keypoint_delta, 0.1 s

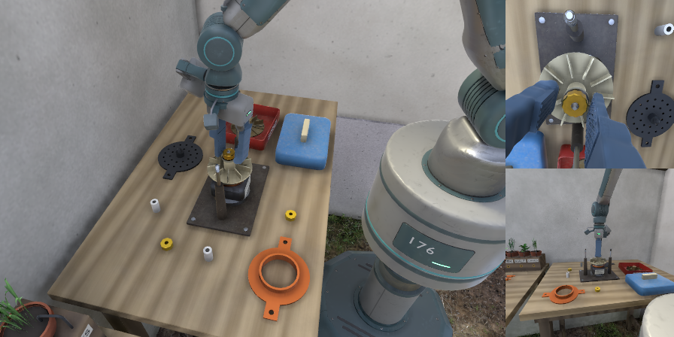R -67 481 560, -6 100 3, -87 -7 48, 36. Base. Camera 620, 0 69 72, 100 0 0

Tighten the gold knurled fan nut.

R501500496502499520488498464 B500500500
